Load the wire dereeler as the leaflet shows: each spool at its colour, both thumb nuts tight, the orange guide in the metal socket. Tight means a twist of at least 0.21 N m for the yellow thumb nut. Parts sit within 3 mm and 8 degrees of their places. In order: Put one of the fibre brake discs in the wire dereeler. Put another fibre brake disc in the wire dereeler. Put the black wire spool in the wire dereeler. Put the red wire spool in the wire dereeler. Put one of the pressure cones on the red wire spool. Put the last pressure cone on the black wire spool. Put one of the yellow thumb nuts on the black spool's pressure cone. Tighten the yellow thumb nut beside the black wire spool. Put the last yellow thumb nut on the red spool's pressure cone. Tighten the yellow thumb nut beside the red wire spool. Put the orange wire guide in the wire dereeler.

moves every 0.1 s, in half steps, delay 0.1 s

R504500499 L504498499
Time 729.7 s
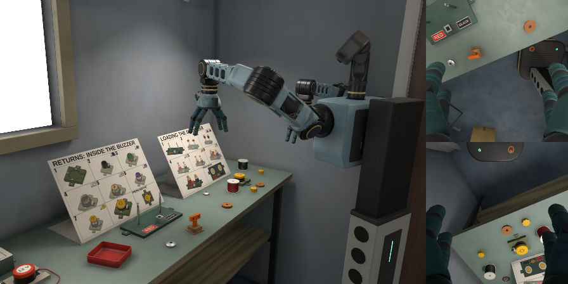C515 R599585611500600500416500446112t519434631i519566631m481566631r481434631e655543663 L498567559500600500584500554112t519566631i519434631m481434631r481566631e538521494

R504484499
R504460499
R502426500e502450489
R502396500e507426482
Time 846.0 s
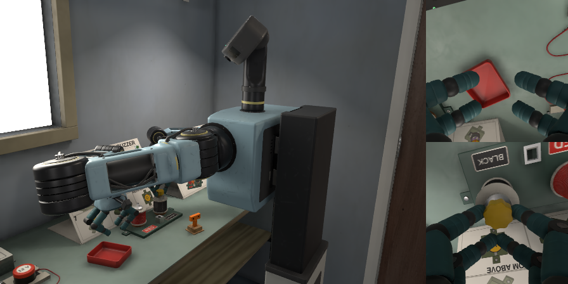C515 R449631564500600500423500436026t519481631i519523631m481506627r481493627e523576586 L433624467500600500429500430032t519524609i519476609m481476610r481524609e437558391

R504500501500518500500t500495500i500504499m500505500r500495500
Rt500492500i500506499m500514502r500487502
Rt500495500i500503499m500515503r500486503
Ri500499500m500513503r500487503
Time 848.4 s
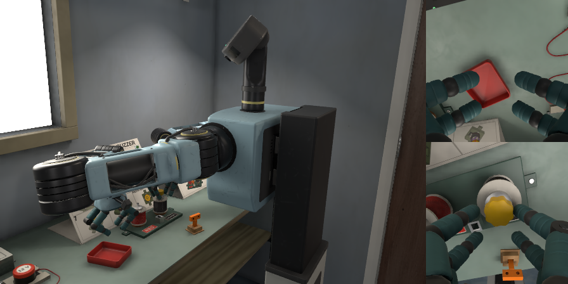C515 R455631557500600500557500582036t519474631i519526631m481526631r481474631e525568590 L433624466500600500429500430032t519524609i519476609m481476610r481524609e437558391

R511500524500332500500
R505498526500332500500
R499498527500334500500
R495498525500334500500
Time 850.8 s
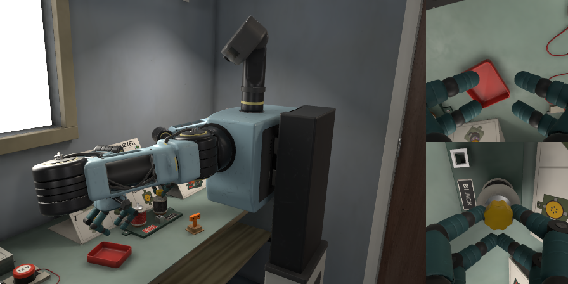C515 R455631563500600500434500575024t518482629i519521631m481506626r481495626e526565591 L433624466500600500429500430032t519524609i519476609m481476610r481524609e437558391

R515498475500668500500
R509498472500670500500
R504498471498668500500
R499498472498668500500
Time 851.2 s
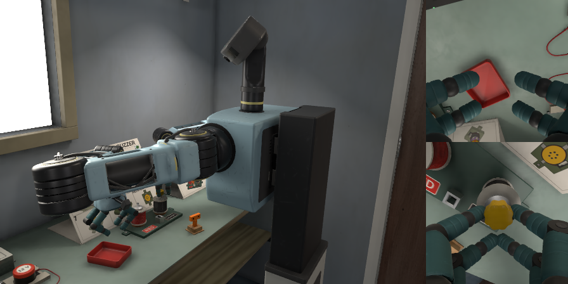C515 R456631560500600501517499599024t518482629i519521631m481506626r481495626e525567591 L433624467500600500429500430032t519524609i519476609m481476610r481524609e437558391

R493498473498668500500
R487498476500668500500
R484498481500668500500e477510484
R481498485500668500500
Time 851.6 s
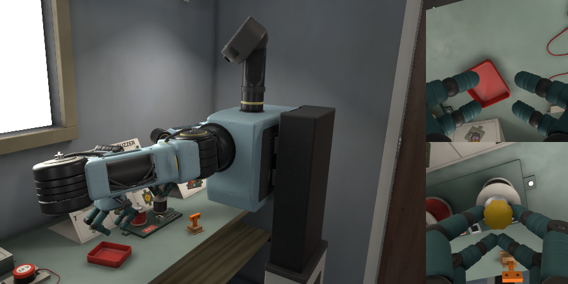C515 R453631557500600500587500549024t518481629i519521631m481506626r481495626e523570589 L433624467500600499429499430032t519524609i519476609m481476610r481524609e437558391

R478498492500670500500
R477498496500670500500
R478498502500670502500
R479498508500668502500
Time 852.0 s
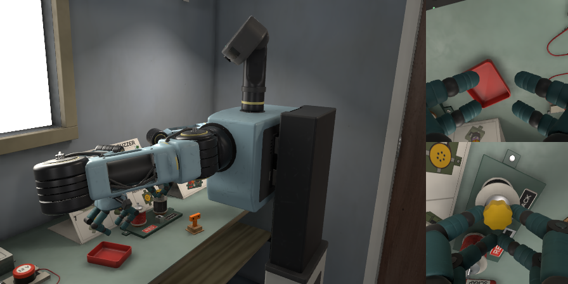C515 R450632557501600500593499463024t518481630i519521631m481506626r481495626e520571587 L433624467500600499429499430032t519524609i519476609m481476610r481524609e437558391

R482498512500668502500
R487498517500668502500
R492498520500668502500
R496498521500668502500
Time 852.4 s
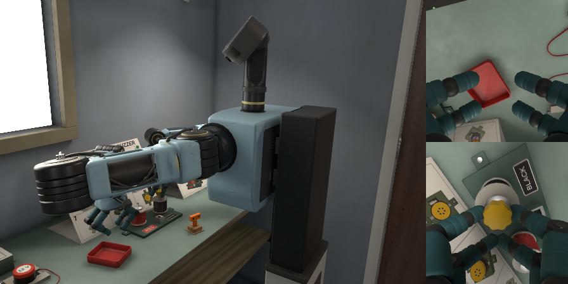C515 R448632559500600500540500409024t518481630i519521631m481506626r481495626e520573586 L433624467500600500429499430032t519524609i519476609m481476610r481524609e437558391

R503498524500670500500
R509498523500670500500
R512498522500662500500t500511497i499480493m500493497r500506497
R511498516500626500500t500504499i500493498m500498499r500502499
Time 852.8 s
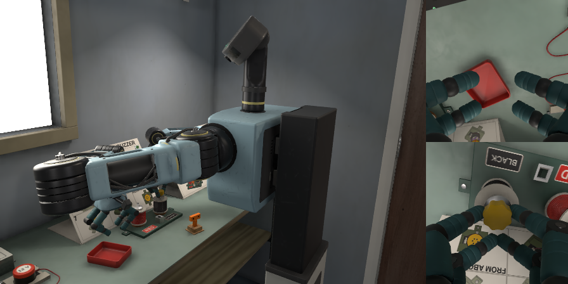C515 R448632563500600500454500411024t518481630i519520631m481506626r481495626e521575586 L433624466500600500429500430032t519524609i519476609m481476610r481524609e437558391

R510498510500584500500t500499500i500501500m500501500r500499500
Rt500497500i500503500m500503500r500497500
R505498503500520502500t500495500i500505500m500505500r500495500
Rt500493501i500505500m500512503r500487503
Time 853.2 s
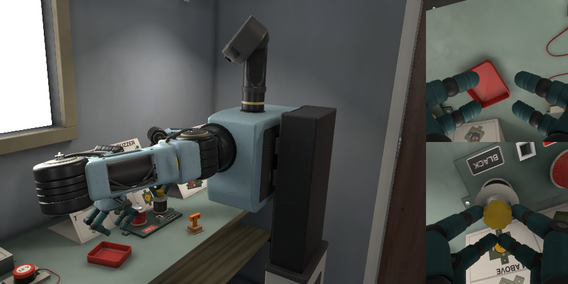C515 R450631564500600500419500441031t518477630i519524631m481509626r481492626e523577586 L433624466500600500429500430032t519524609i519476609m481476610r481524609e437558391

Rt500496501m500514504r500485504
R502500500500502500500t500499501i500501500m500513504r500487504
Rm500509502r500491502
Rm500505501
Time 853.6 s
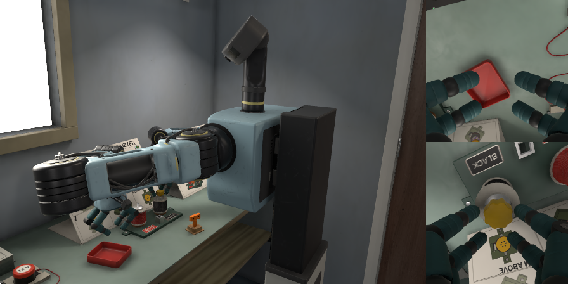C515 R450632564500600500419500442037t518474631i519527631m481523630r481478630e523577587 L433624467500600500429500430032t519524609i519476609m481476610r481524609e437558391

R502498500500492500500r500497501
R497498494500452500500
R492498489500406500500
R489498484500370500500r500499500
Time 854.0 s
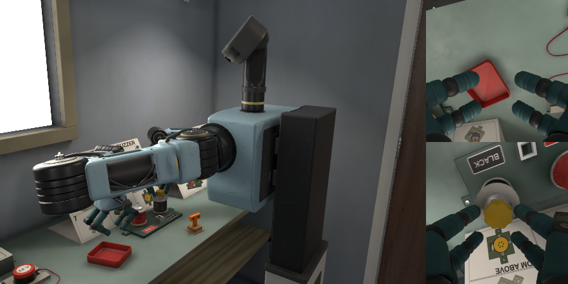C515 R449632564500600500431500428037t518474631i519527631m481525631r481475631e522576586 L433624467500600500429500430032t519524609i519476609m481476610r481524609e437558391

R490498480500352500500
R493500477500344500500
R499500476500342500500
R503498475500340502500
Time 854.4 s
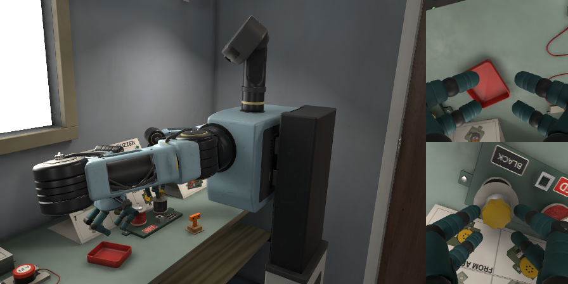C515 R447632561501600500504500400037t518474631i519527631m481525631r481474631e520574585 L433624466500600500429500430032t519524609i519476609m481476610r481524609e437558391

R510498476500342502500
R514498477500342500500
R519498480500342500500
R522500486500340500500
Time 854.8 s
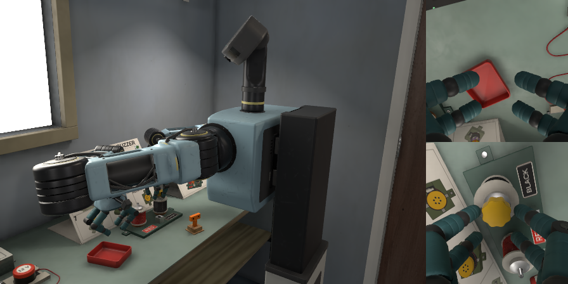C515 R449631557500600500578500437037t518474631i519527631m481525631r481474631e520573586 L433624466500600500429500430032t519524609i519476609m481476610r481524609e437558391

R524500489500340500500
R527500495500340500500e513480514
R528498499500342500500
R527498505500342498500
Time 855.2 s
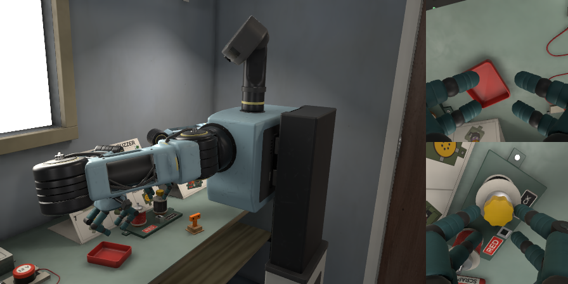C515 R452632556500600500598500517037t518474631i519527631m481525631r481474631e522570588 L433624466500600500429500430032t519524609i519476609m481476610r481524609e437558391

R525498512500342500500
R523498516500340498500
R520500519500340500500
R514500522500340500500
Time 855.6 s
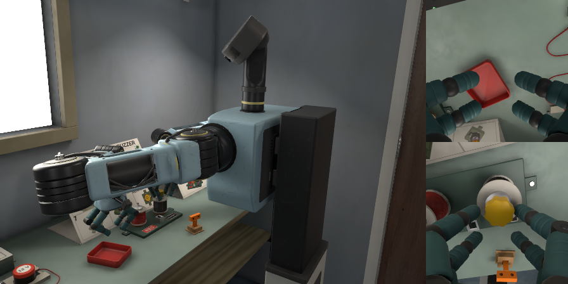C515 R456631557500600500552500586037t518474631i519527631m481525631r481474631e524568590 L433624466500600500429500430032t519524609i519476609m481476610r481524609e437558391

R509498525500342500500
R505498526500342498500
R501498524500342498500
R494500524500340500500
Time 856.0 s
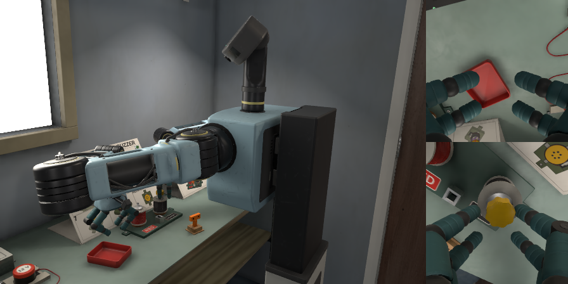C515 R457631561500600500470500595037t518474631i519527631m481525631r481474631e526566591 L433624467500600500429500430032t519524609i519476609m481476610r481524609e437558391

R488500521498340500500
R485500517500340500500
R482498514500348500500t500506500i500493500m500495501r500506500
R487498509500382500500t500512500i500487500m500489501r500512500
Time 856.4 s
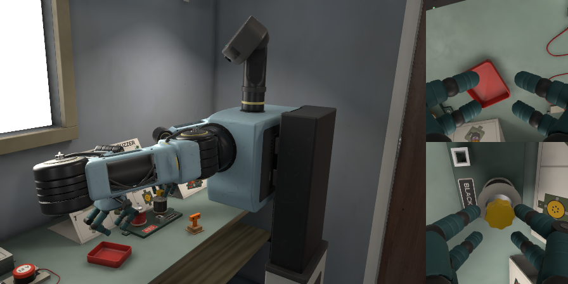C515 R454632564500600500409500541035t518475631i519526631m481525631r481475631e525565591 L433624467500600500429500430032t519524609i519476609m481476610r481524609e437558391

R491498506500422500500t500509500i500490500m500491500r500509500
R498498500500460500500t500504498i500489496m500492497r500509497
Rt500513493i500473487m500479489r500521489
Rt500523487i500460476m500468479r500532479
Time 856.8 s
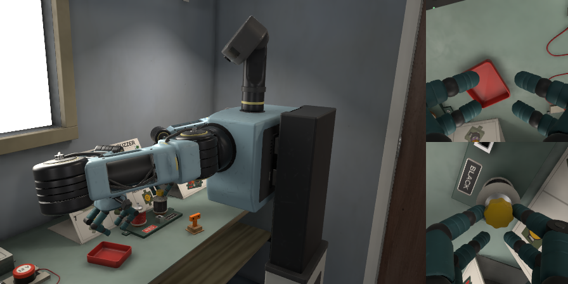C515 R453632565500600500400500508025t518482630i519522632m481512629r481488629e524565591 L433624467500600500429500430032t519524609i519476609m481476610r481524609e437558391

Rt500524487i500459474m500471480r500529480
Rt501527486i500456473m500475483r500525484
hold
R504496499500508500500
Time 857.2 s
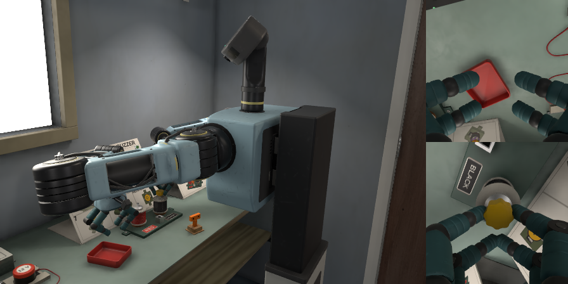C515 R453632565500600500400500507022t519483629i519521631m481505625r481495625e524565591 L433624467500600500429500430032t519524609i519476609m481476610r481524609e437558391

R511496496500548500500t500526487
R517496493500594500500
R522498488500632500500e509502504
R523498483500652500500e509500504
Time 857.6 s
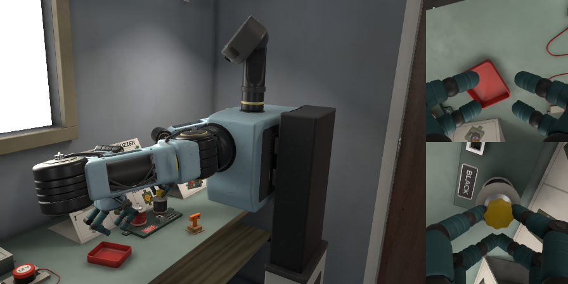C515 R454632564500600500410500543022t519483629i519521631m481505626r481495626e525565591 L433624467500600500429500430032t519524609i519476609m481476610r481524609e437558391

R521498480500658500500e507502503
R515496475498660500500
R511496473498660500500
R507498472498662500500
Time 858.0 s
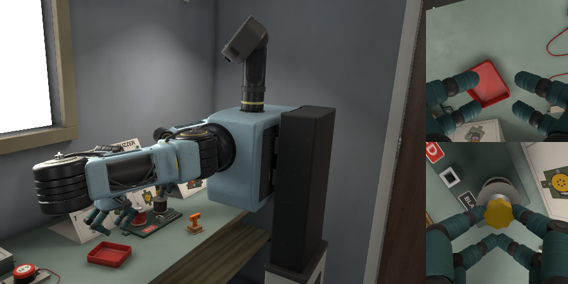C515 R456632562500600500462500592022t519483629i519521631m481505626r481495626e526565591 L433624467500600500429500430032t519524609i519476609m481476610r481524609e437558391

R501498471500662500500
R495498473500662500500
R491498475500662500500
R486498478500662500500
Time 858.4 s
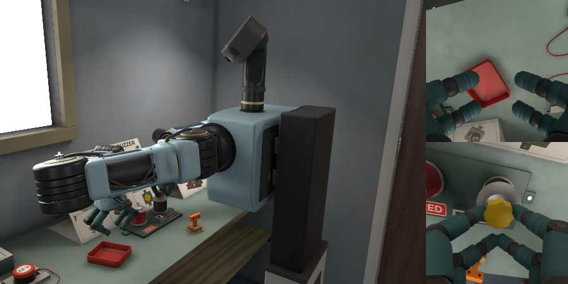C515 R455632558501600500554499584022t519483629i519521631m481505626r481495626e524568590 L433624467500600500429500430032t519524609i519476609m481476610r481524609e437558391

R482498483500662502500
R479496488500662502500
R478496492500662502500
R477496498500662502500
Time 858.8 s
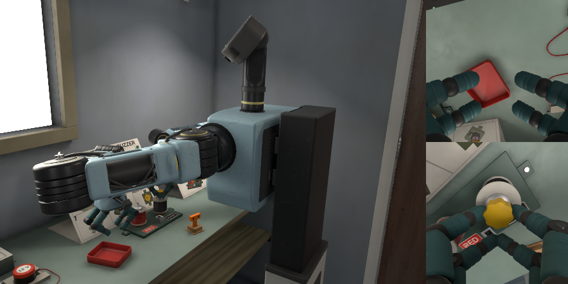C515 R452632556501600500599499514022t519483630i519521631m481505626r481495626e521570588 L433624467500600500429500430032t519524609i519476609m481476610r481524609e437558391

R478498504500662502500
R481498508500660502500
R484498511500654500500
R489498514500648500500
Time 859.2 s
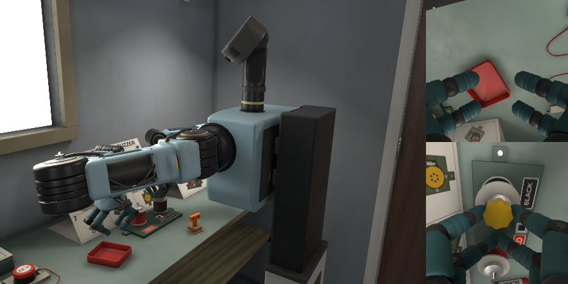C515 R449632558500600500576500435022t518482630i519520631m481505626r481495626e520572586 L433624467500600500429500430032t519524609i519476609m481476610r481524609e437558391

R491498516500644500500
R495496517500642502500
R500496518500640502500e504504501
R504496520500634502500
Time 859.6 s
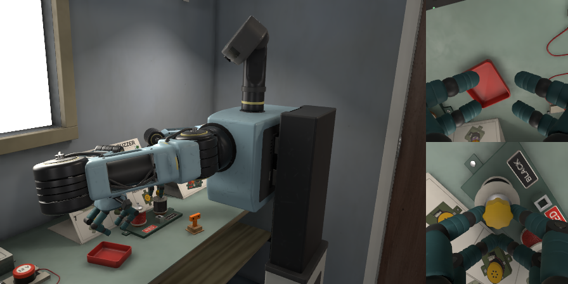C515 R447632560500600500512500401022t518482630i519520631m481505626r481495626e520574585 L433624467500600500429500430032t519524609i519476609m481476610r481524609e437558391

R505498513500600500500
R505498507
hold
hold
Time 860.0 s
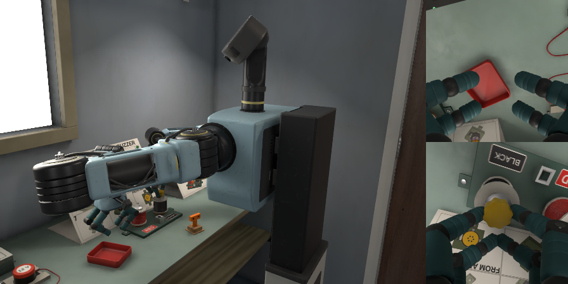C515 R448632562500600500471500404022t517482630i519520631m481505626r481495626e521574586 L433624467500600500429500430032t519524609i519476609m481476610r481524609e437558391

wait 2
R502496500t501521491i500466482m500480488r500519488
Rt501507498i500487496m500493497r500507497
R502494500t500499500i500501500m500501500r500499500
R502490500
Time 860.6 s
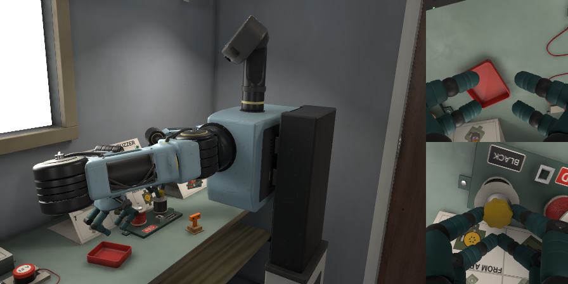C515 R448632562500600500470500405024t516481630i519521631m481506627r481494626e521574586 L433624466500600500429500430032t519524609i519476609m481476610r481524609e437558391

R504470499500502500500t500498500i500502500m500502500r500498500
R511450504500496500500t500497500i500504500m500504500r500496500
R536438519500482500500t501490500i500509499m500515503r500484503
R569440540500468500500t502491500m500517503r500482503
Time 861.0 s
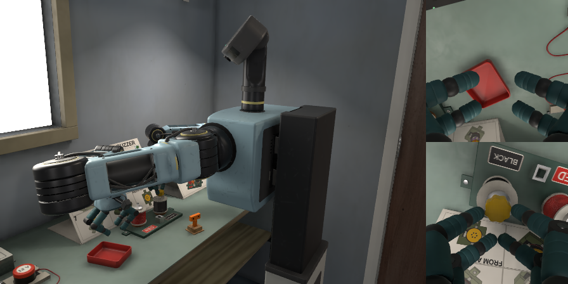C515 R449626563500600500472500404033t516476631i519526631m481511627r481489627e522572587 L433624466500600500429500430032t519524609i519476609m481476610r481524609e437558391

R599460560500460500500t502495501i500504500m500516504r500483504
R620482574500454500500m500510502
R631502578500452498500i500499500m500506501r500494501
R636514582500452498500r500497501
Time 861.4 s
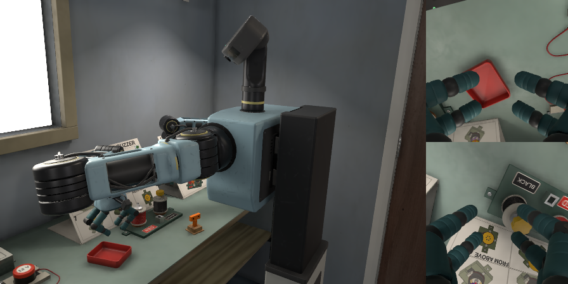C515 R465621573499600500494500400043t518471631i519530631m481527631r481473631e539569595 L433624467500600500429500430032t519524609i519476609m481476610r481524609e437558391

R636520580500452498500
R636522580500452498500r500499500
R636522580502452498500r500499500
R638524579502452498500
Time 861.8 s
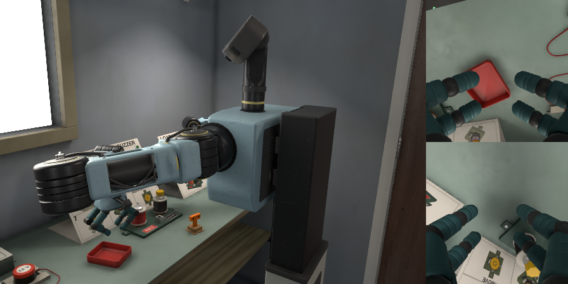C515 R485624585499600500519500402042t518471632i519529631m481528631r481471631e561566598 L433624467500600500429500430032t519524609i519476609m481476610r481524609e437558391

R638524579502452498500
R636522580500452498500
R634522580500452498500
R634522580500452498500
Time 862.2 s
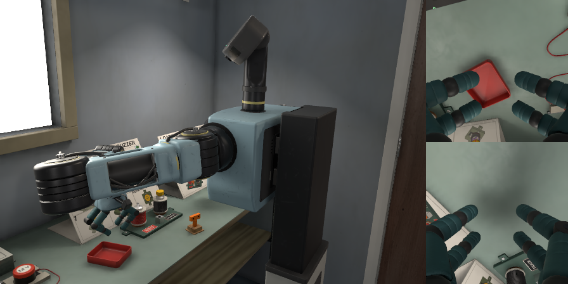C515 R506628598499600500544500410042t518471632i519529631m481528631r481471631e581559594 L433624467500600500429500430032t519524609i519476609m481476610r481524609e437558391

R634522580502452498500
R634520580502452500500
R635520578502452500500e569458454
R633522578502452500500e559466456
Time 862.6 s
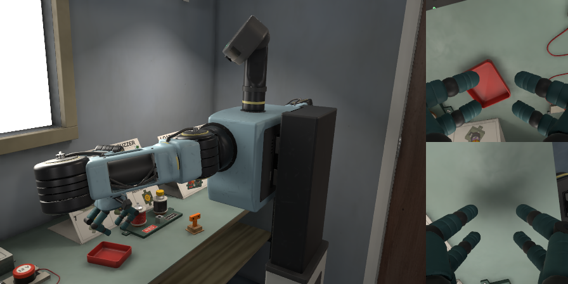C515 R526632610500600499565500424042t518471632i519529631m481528631r481471631e595551587 L433624467500600500429500430032t519524609i519476609m481476610r481524609e437558391

R629526575502452500500
R620532570500452500500
R599538558502452500500
R574542543502454500500
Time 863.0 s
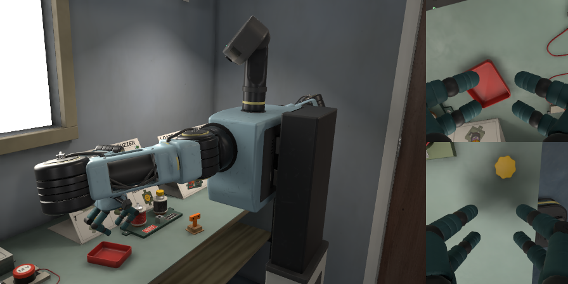C515 R543636620500600499580500441042t518471632i519529631m481528631r481471631e600548583 L433624467500600500429500430032t519524609i519476609m481476610r481524609e437558391

R545532524502466498500
hold
R509506502
hold
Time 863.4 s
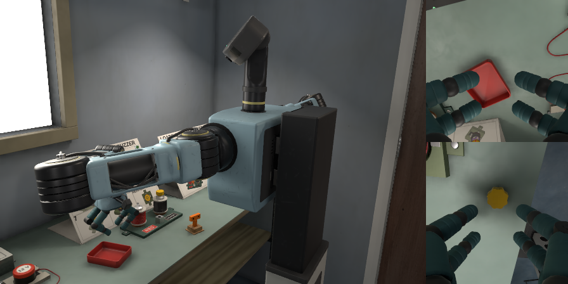C515 R551641625500600500590499456042t518471632i519529631m481528631r481471631e601547582 L433624467500600499429499430032t519524609i519476609m481476610r481524609e437558391

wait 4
R499498496
hold
R499498496
hold
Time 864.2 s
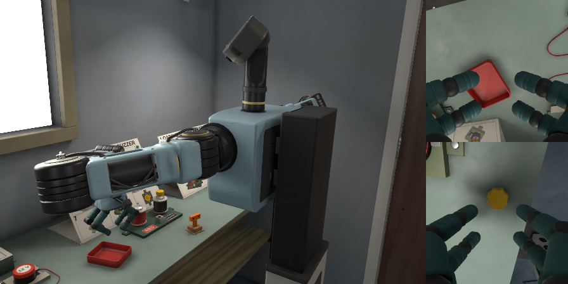C515 R550641625501600500590499456042t518471632i519529631m481528631r481471631e601547582 L433624467500600499429499430032t519524609i519476609m481476610r481524609e437558391

hold
R502514500
R502528500
R502544500
R502552498
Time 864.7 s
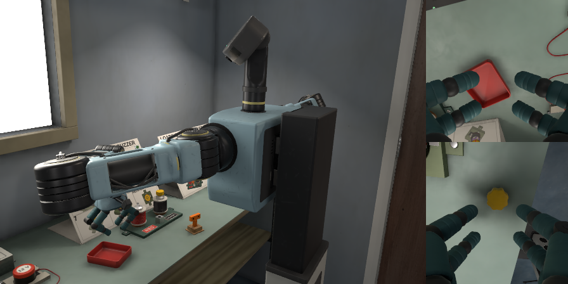C515 R550644625501600500590499456042t518471632i519529631m481528631r481471631e599548583 L433624467500600500429499430032t519524609i519476609m481476610r481524609e437558391

R502550498
R502542498
R502526498
R502514498
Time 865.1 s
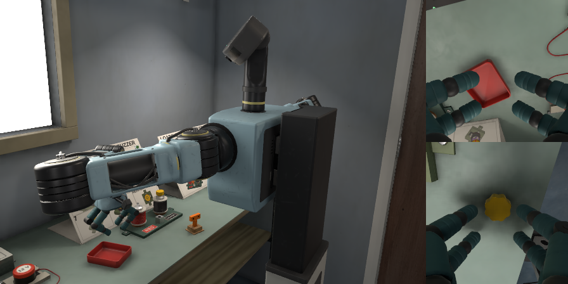C515 R550651625501600499590499456042t518471632i519529631m481528631r481471631e597551585 L433624467500600500429499430032t519524609i519476609m481476610r481524609e437558391

hold
hold
hold
Rt500507499i500494500m500495500r500506500
Rt500513499i500488500m500489500r500512500
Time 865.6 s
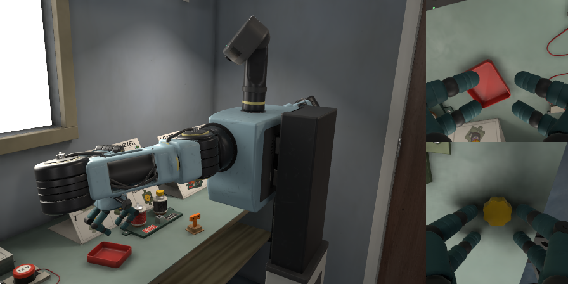C515 R551652625501600500590499456042t518471632i519529631m481528631r481471631e597551586 L433624467500600500429499430032t519524609i519476609m481476610r481524609e437558391

Rt500513500i500488500m500489501r500512500
Rt500501500i500498500m500498500r500502500
Rt500503498i500492497m500495498r500505498
Rt500508496i500484494m500489495r500511495
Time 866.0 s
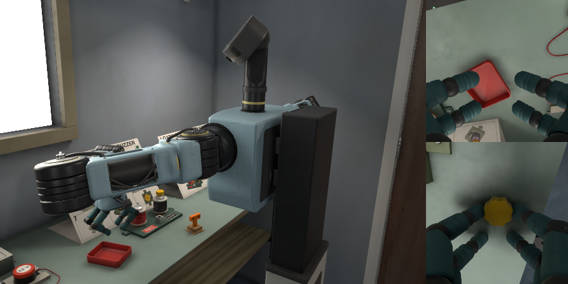C515 R550652625501600500590499456028t518479632i519523632m481520631r481481631e597551586 L433624467500600500429499430032t519524609i519476609m481476610r481524609e437558391

R500496498500498502500t500512495i500481492m500484493r500516493
R495480493500490502500i500482494m500488495
R483462485500482500500t500513496i500480493m500491497r500509497
R457450466500466500500m500496499
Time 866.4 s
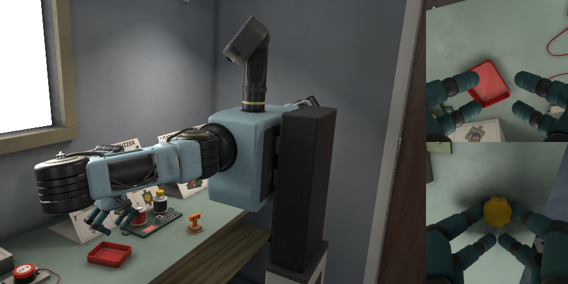C515 R550651625500600500591500458025t518480630i519521630m481507625r481493625e598550585 L433624467500600499429499430032t519524609i519476609m481476610r481524609e437558391

R430446444500450500500r500504499
R404450425500436500500
R390452415500426500500
R382456409500418500500
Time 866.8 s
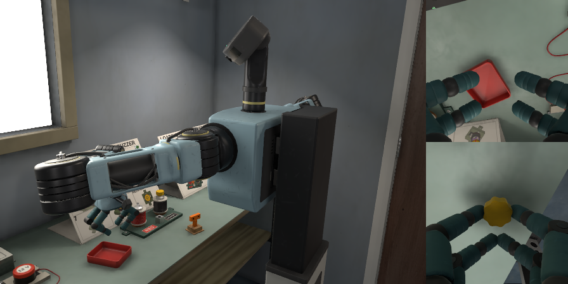C515 R539643616500600500599500483024t518481630i519521631m481507626r481494626e597550586 L433624467500600499429499430032t519524609i519476609m481476610r481524609e437558391

R382458407500410500500
R380458407498404500500
R380458407498398500500
R380458407498394500500
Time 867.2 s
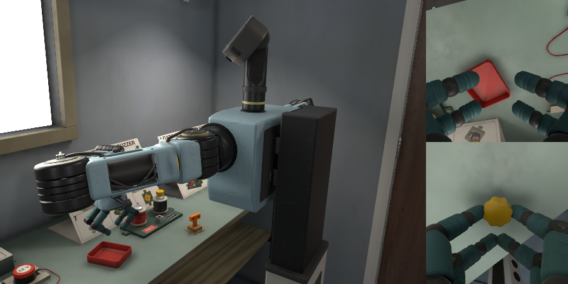C515 R523638604501600500597499524024t518481630i519521631m481507626r481494626e592553589 L433624467500600499429499430032t519524609i519476609m481476610r481524609e437558391

R380458405500392502500e408546538
R380458405500390502500e395544535
R380458405500386502500e382538531
R380458407500384500500
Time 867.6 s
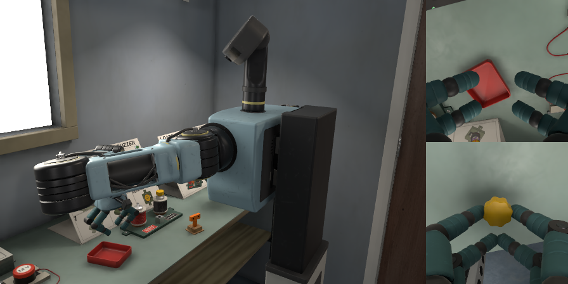C515 R502631588500600500563500578024t518481630i519521631m481507626r481494626e574562596 L433624467500600499429499430032t519524609i519476609m481476610r481524609e437558391

R382458407498384500500
R380458407498384500500
R380458407498386500500
R382458407500388502500
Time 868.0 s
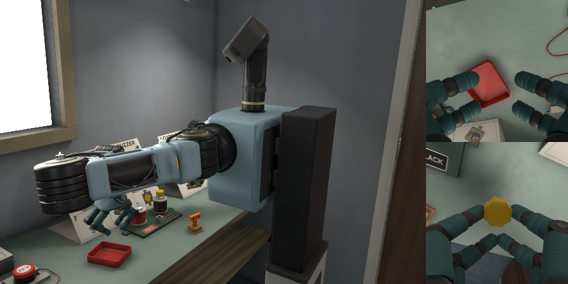C515 R485625576501600500513500599024t518481630i519521631m481507626r481494626e558566598 L433624467500600499429499430032t519524609i519476609m481476610r481524609e437558391

R382458405500390502500
R382458405500392502500
R380460405500396502500
R380468405498402502500
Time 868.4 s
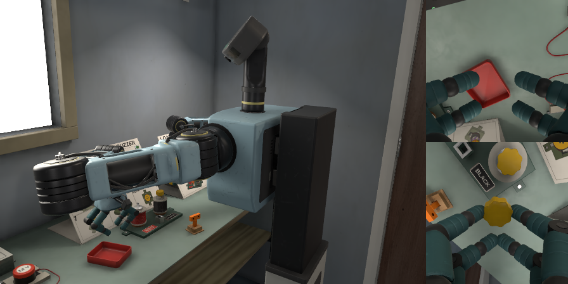C515 R464618560501600500448500586024t518481630i519521631m481507626r481494626e529567593 L433624467500600499429499430032t519524609i519476609m481476610r481524609e437558391

R380478407498408502500
R387502410498414502500
R397526418500420502500
R423546440501428504500
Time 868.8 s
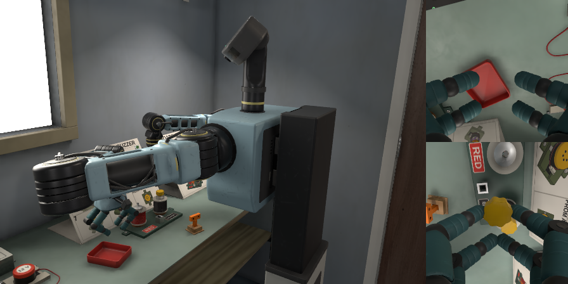C515 R445616546502600500414501550024t518481630i519521631m481507626r481494626e510566580 L433624466500600499429499430032t519524609i519476609m481476610r481524609e437558391

R452558462501438504500
R478546482499458504500
hold
R500512500
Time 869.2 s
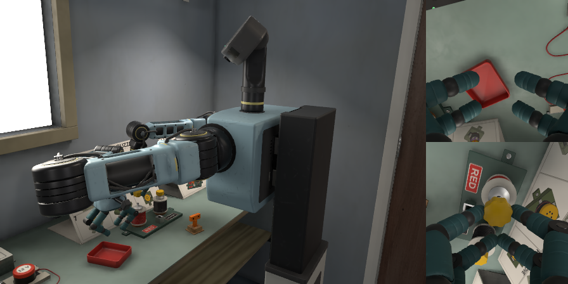C515 R437623539501600500403501523024t518481630i519521631m481507626r481494626e505567575 L433624466500600500429500430032t519524609i519476609m481476610r481524609e437558391

hold
hold
hold
hold
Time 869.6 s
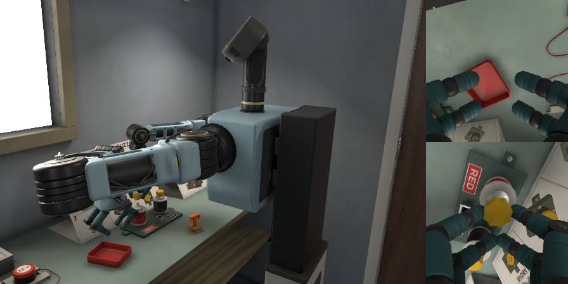C515 R437624539500600500402500519024t518481630i519521631m481507626r481494626e505568574 L433624466500600500429500430032t519524609i519476609m481476610r481524609e437558391

hold
R505498503
R507500505
hold
hold
